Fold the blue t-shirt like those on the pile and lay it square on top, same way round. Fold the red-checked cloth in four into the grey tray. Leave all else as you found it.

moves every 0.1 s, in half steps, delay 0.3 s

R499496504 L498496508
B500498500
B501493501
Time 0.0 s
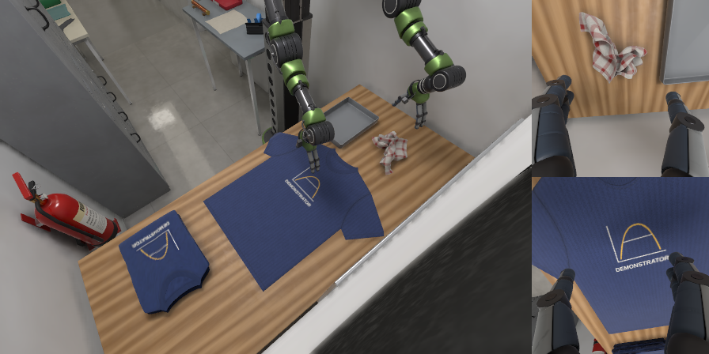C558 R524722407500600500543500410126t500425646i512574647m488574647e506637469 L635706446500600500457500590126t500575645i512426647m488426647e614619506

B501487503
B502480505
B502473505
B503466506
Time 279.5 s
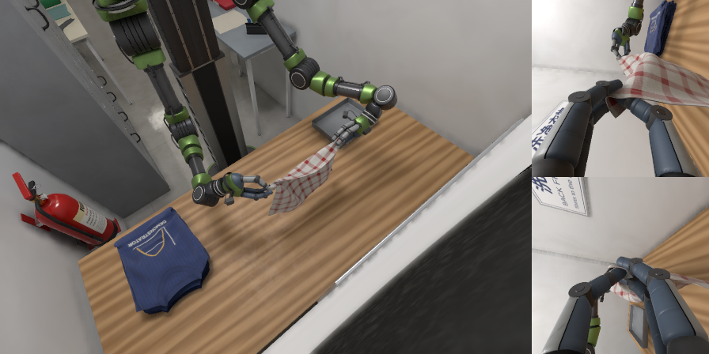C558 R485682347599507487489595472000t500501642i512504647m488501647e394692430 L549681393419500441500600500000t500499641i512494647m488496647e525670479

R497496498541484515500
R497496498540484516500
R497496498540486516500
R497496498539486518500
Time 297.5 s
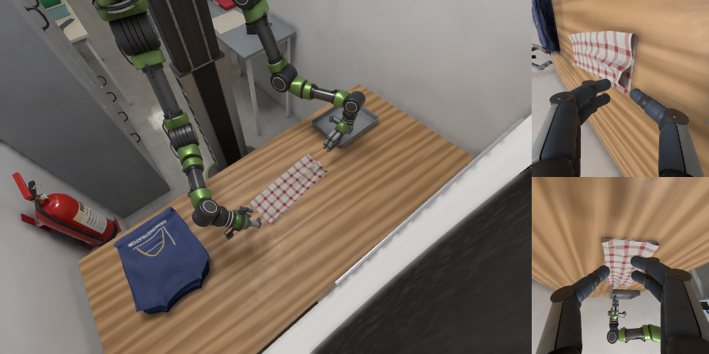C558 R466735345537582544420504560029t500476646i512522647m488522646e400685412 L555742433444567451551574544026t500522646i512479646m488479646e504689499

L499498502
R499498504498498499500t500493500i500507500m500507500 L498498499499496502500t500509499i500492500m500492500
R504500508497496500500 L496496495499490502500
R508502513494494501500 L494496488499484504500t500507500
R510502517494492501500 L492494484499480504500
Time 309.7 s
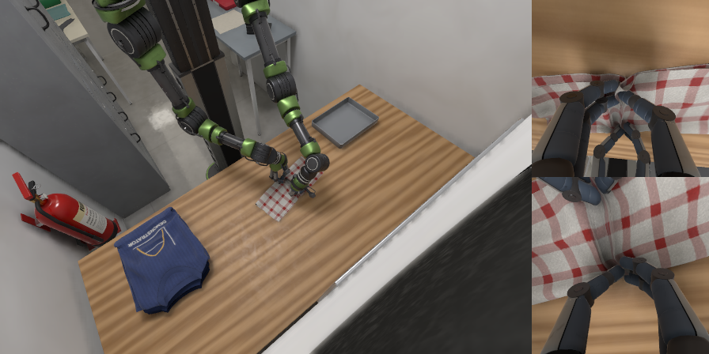C558 R496760403509598483419497442000t500497644i512508647m488512642e402694444 L514759384493598517419504442000t500505644i512489646m488493646e500670458

L498504503
hold
L498506503
hold
hold
hold
L498504503
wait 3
R496502502 L498500503
R496496502 L498494503
R497488505 L498488503
R497480505 L498480503
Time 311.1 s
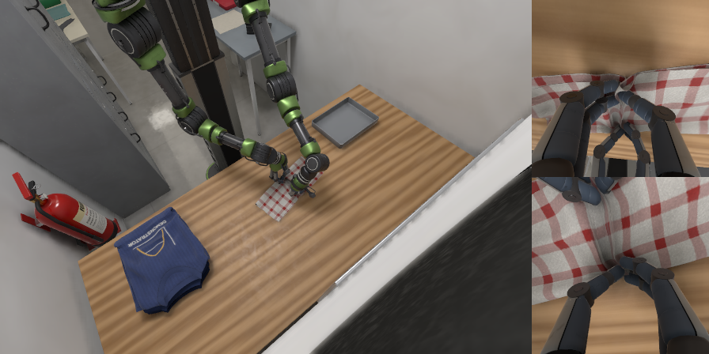C558 R496760403509598483419497442000t500497644i512508647m488512642e402694444 L514759384493598517419504442000t500505644i512489646m488493646e500669458

R497474505t500524485i500474487m500494498 L498474503
R498472503t500519490i500478490m500498500 L498470503
R498472503t500513493i500482493m500503501 L498472503
R498474503t500512494i500483493m500503501 L499474502
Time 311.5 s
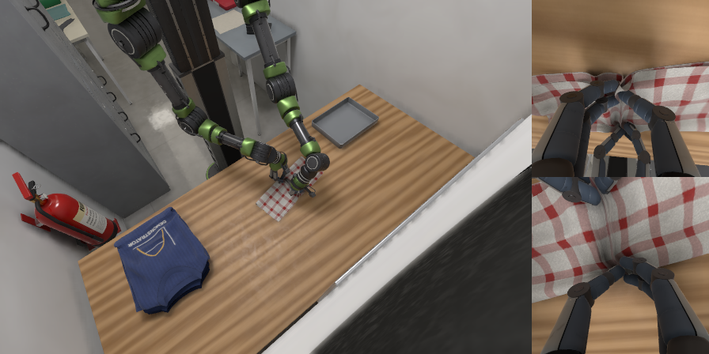C558 R496758403508598484419497442000t500498644i512508647m488511642e401694444 L514757385493598517419504442000t500505644i512489646m488493646e499671460

R499476502 L500478500
R499480502t500513494 L500480500
hold
Rt500515491i500480491m500498499 L499492502
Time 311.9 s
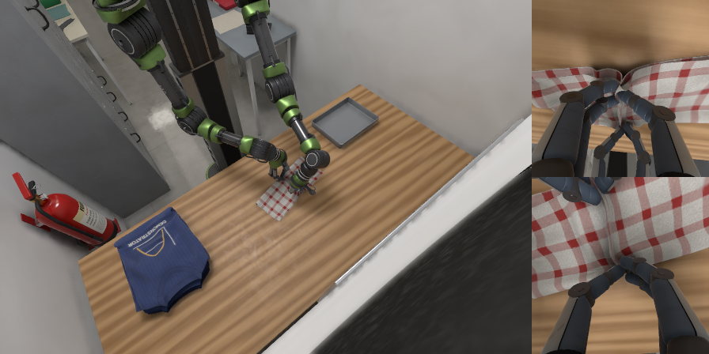C558 R496753404508598483419497442000t500498644i512508648m488514643e401694445 L513753385493598517419504442000t500505644i512489646m488493646e498673462

Rt500518489i500477489m500495498
Rt500521487i500475488m500493498
Rt500523485i500473486m500492497
Rt500526483i500470485m500492497
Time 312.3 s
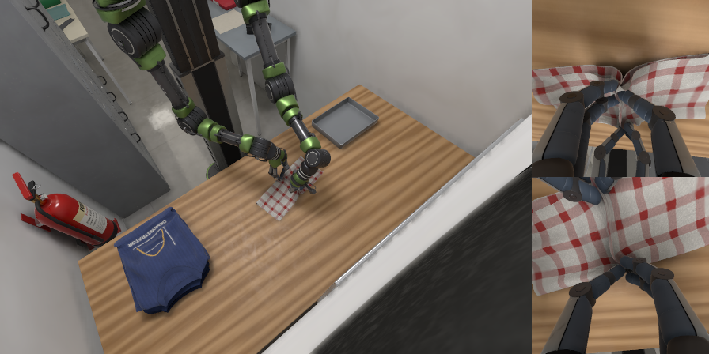C558 R496752403508598484419497442000t500498645i512508648m488513643e401694445 L513751385493598517419504442000t500505644i512489646m488493646e498674463

Rt500527482i500469484m500493497
hold
Ri500468483
Rt500524483i500472486m500495498
Rt500510492i500482491m500501501
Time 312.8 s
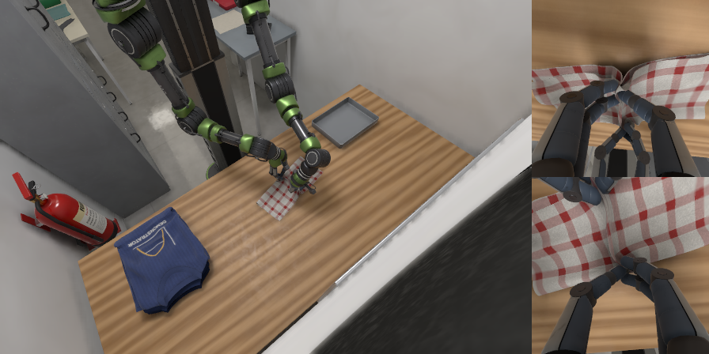C558 R496752403508598484419497442000t500500644i512509649m488507641e401694445 L513751385493598517419504442000t500505644i512489646m488493646e498674463

Rt500488500i500503497m500511504
Rt500478501i500514498m500517505
Rt500476502i500517498
Rt500482502i500514500
Rt500492501i500506500
hold
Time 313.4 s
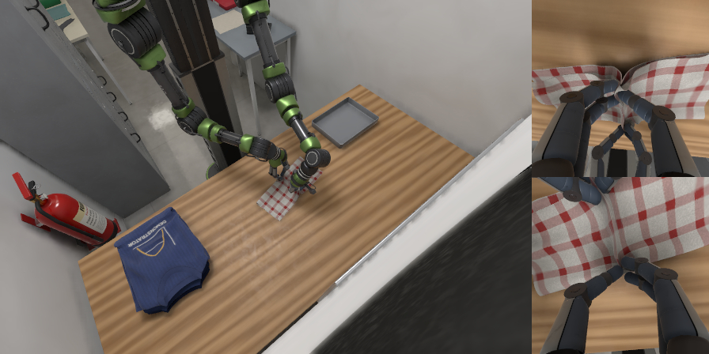C558 R496752404508598484419497442006t500491644i512512646m488516645e401694445 L513751385493598517419504442000t500505644i512489646m488494646e498674463

hold
R499500502
hold
R499502502
hold
R499504502
R500504500
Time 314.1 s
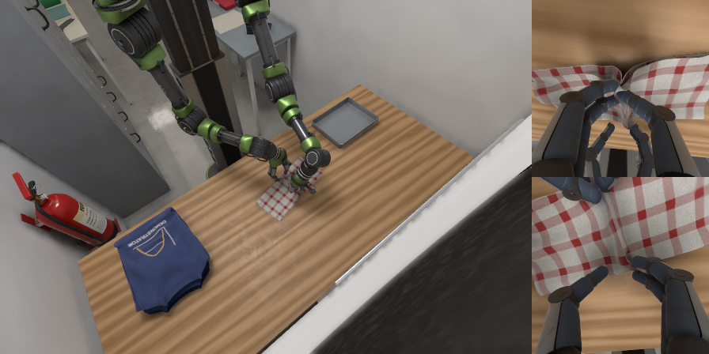C558 R496752404508598484419497442033t500474645i512524646m488524646e401694445 L513751385493598517419504442000t500505644i512489646m488494646e498674463

R500506500
R501506498
R501508498
R502510497
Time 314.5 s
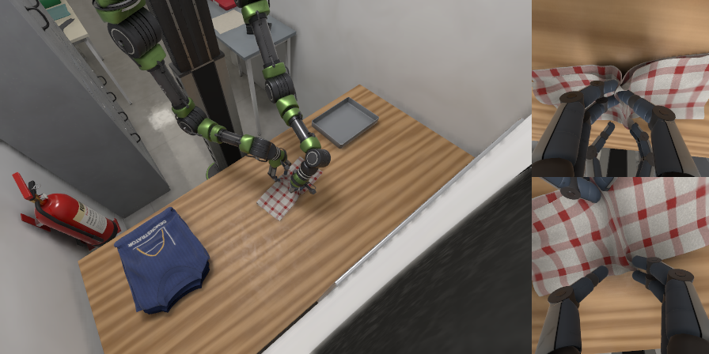C558 R496752404508598484419497442033t500474645i512524646m488524646e401694445 L513751385493598517419504442000t500505644i512489646m488494646e498674463

R502514497
R502516497
R502518497
R502518497
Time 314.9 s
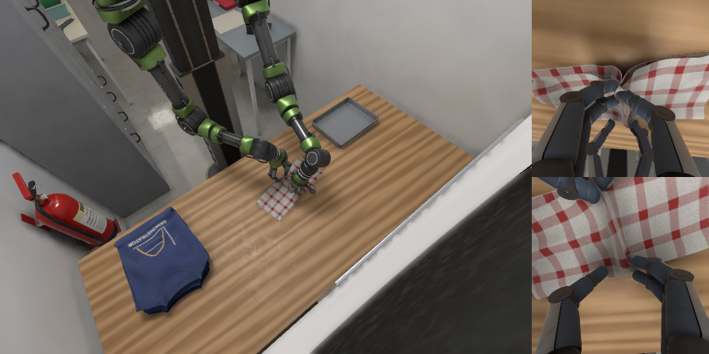C558 R496754403508598484419497442033t500474645i512524646m488524646e401694444 L513751385493598517419504442000t500505644i512489646m488494646e498674463

R501512498
hold
R499502502
hold
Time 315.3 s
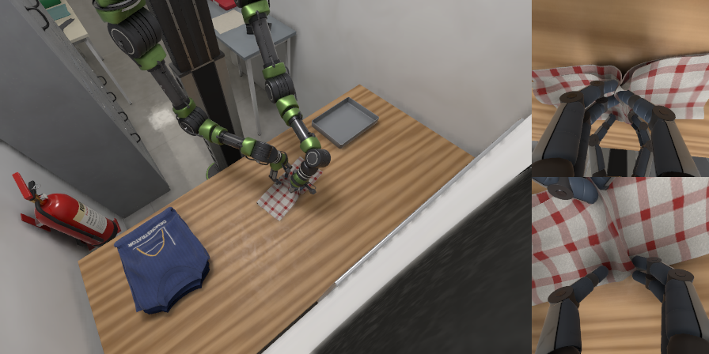C558 R497757402508598484419497442033t500474645i512524646m488524646e402693444 L513751385493598517419504442000t500505644i512489646m488494646e498674463

hold
R498494499
R496490495
R494488491
R492488487
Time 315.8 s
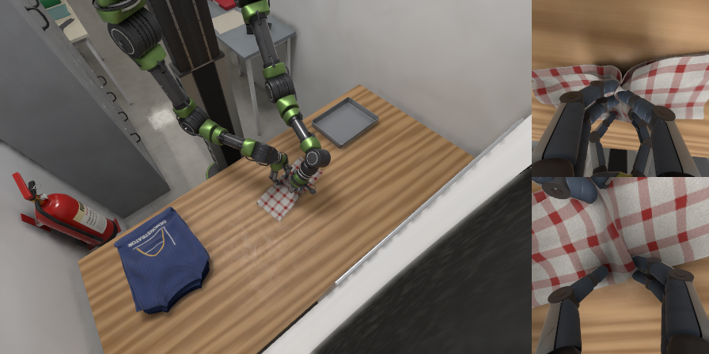C558 R497758402508598484419497442033t500474645i512524646m488524646e403693443 L513751385493598517419504442000t500505644i512489646m488494646e498674463

R490492483
R487496481
R488502482
R489504487
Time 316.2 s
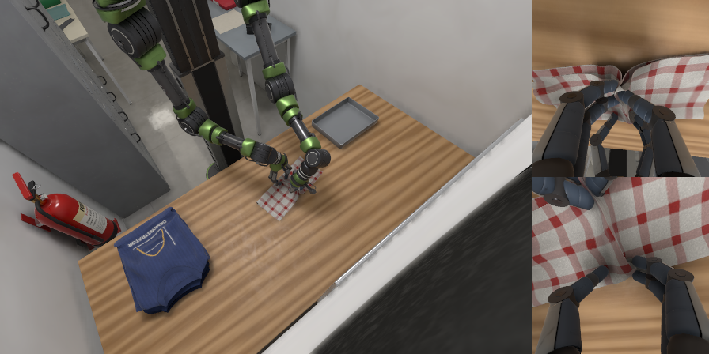C558 R496756400508598484419497441033t500474645i512524646m488524646e403693443 L513751385493598517419504442000t500505644i512489646m488494646e498674463

R493508493
R495512497
hold
hold
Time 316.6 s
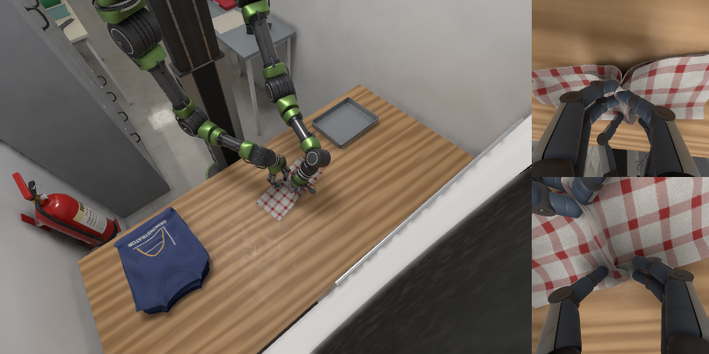C558 R494757397508598484419497442033t500474645i512524646m488524646e402693443 L513751385493598517419504442000t500505644i512489646m488494646e498674463

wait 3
R499500502
R499502502
R499504502
R499506502
Rt500501500
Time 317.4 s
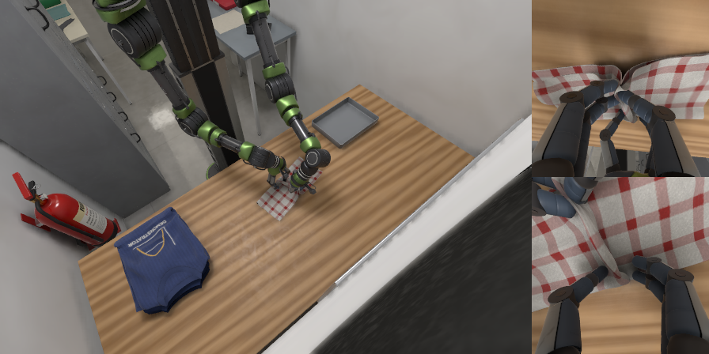C558 R494758397508598484419497442033t500474645i512524646m488524646e402693442 L513751385493598517419504442000t500505644i512489646m488494646e498674463

hold
hold
hold
Rt500504500i500497500m500496500
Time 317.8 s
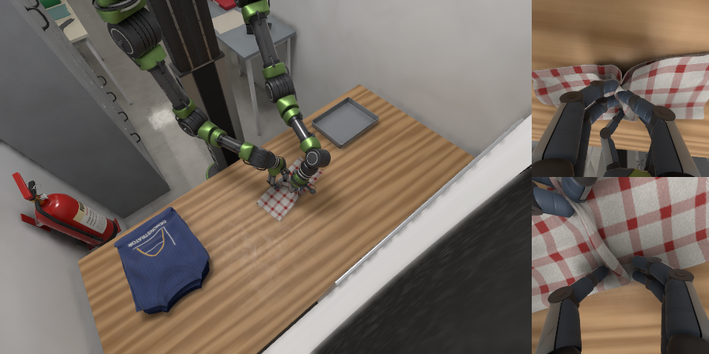C558 R494759397508598484419497442033t500474645i512524646m488524646e402693442 L513751385493598517419504442000t500505644i512489646m488494646e498674463

R499502502t500505500i500496500
Rt500505500i500496500m500495500
Rt500505500i500496500m500495500
R499504502t500505500i500496500
Rt500505500i500496500m500495500
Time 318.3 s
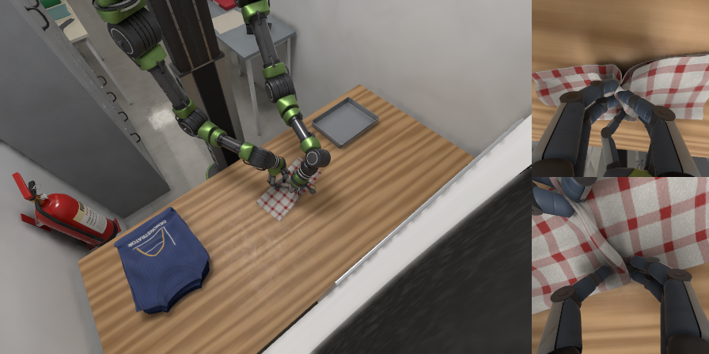C558 R494759397508598484419497442027t500478645i512522646m488522646e402693442 L513751385493598517419504442000t500505644i512489646m488494646e498674463

R499502502t500505500i500495500m500495500
Rt500505500i500495500
Rt500506500i500495500m500495500
Rt500506500i500495500m500495500
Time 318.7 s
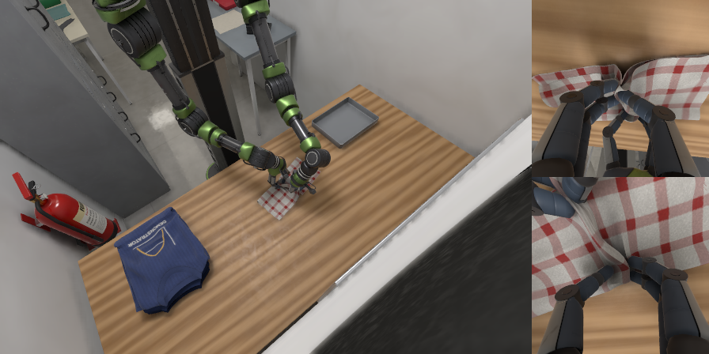C558 R494759397508598484419497442019t500482646i512518647m488518646e403693442 L513751385493598517419504442000t500505644i512489646m488494646e498674462

Rt500506499i500495500m500495500
Rt500502499i500494500m500494500
Ri500494499
Ri500493499m500494499
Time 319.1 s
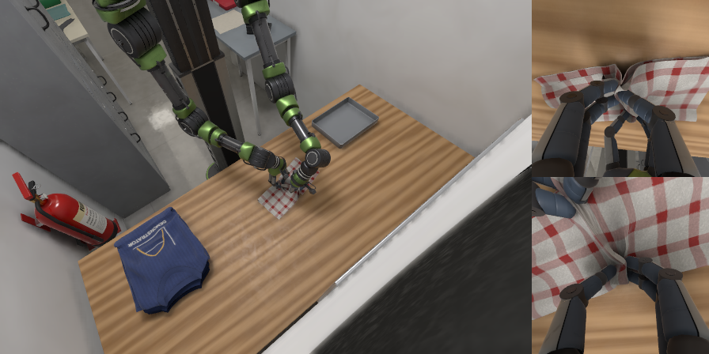C558 R494759397509598484419497442010t500487646i512514647m488514647e403693442 L513751385493598517419504442000t500505644i512489646m488494646e498674462

Ri500493499m500494499
Rm500494500
R498502503t500501500i500493500m500494500
Ri500493499m500496499
Rt500502499i500495499
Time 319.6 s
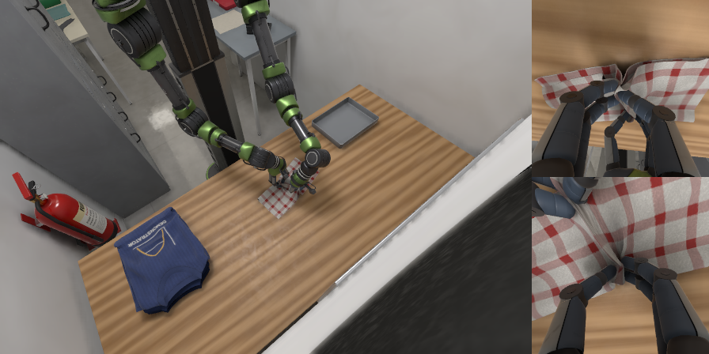C558 R494759397508598483419497442006t500486646i512509647m488510647e403693442 L513751385493598517419504442000t500505644i512489646m488494646e498674462

Rt500514494i500489494m500489495
Rt500524488i500481490m500482491
Rt500531482i500475485m500476487
Ri500476486
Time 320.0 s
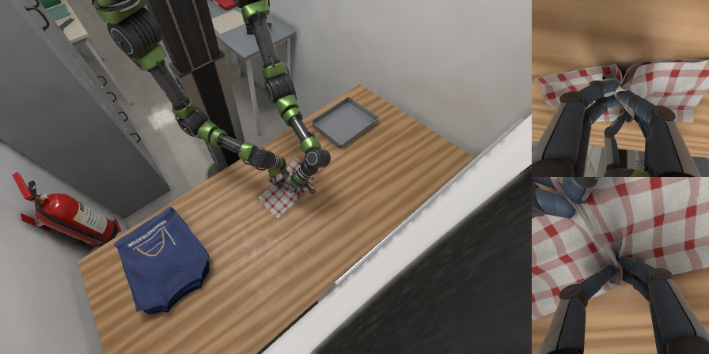C558 R494759397508598483419497442004t500485646i512506648m488507647e403693442 L513751385493598517419504442000t500505644i512489646m488494646e498674462

R497504500
Rt500528484
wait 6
R498504503
hold
hold
hold
hold
R498498503500500500500 L499494502
R498490503500498497500 L499490502502498501500
R498482506498496496500 L499484502502496501500
R498476506496494495500 L499480502500494503500
